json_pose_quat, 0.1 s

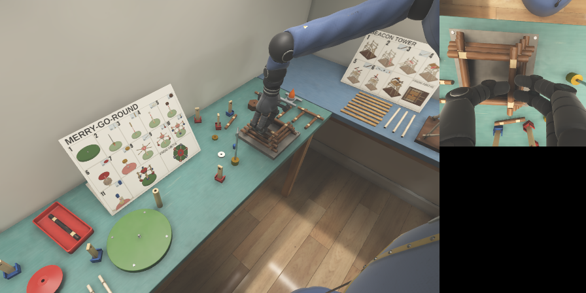R 750 -124 82, 0 0 -100, -23 97 0, 6, tips 0 -17 160, 15 12 161, -15 12 161. Base. Camera 206 468 783, 57 -39 -72, -55 -84 1
{"arm": {"position": [0.750, -0.124, 0.082], "rotation": [0.001, -0.114, 0.993, 0.000], "gripper": 0.006, "thumb": [0.000, -0.017, 0.160], "index": [0.015, 0.012, 0.161], "middle": [-0.015, 0.012, 0.161]}, "base": [0.000, 0.000, 0.000]}

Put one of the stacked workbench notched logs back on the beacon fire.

{"arm": {"position": [0.750, -0.124, 0.077], "gripper": 0.000, "thumb": [0.000, -0.011, 0.155], "index": [0.015, 0.007, 0.158], "middle": [-0.015, 0.007, 0.158]}}
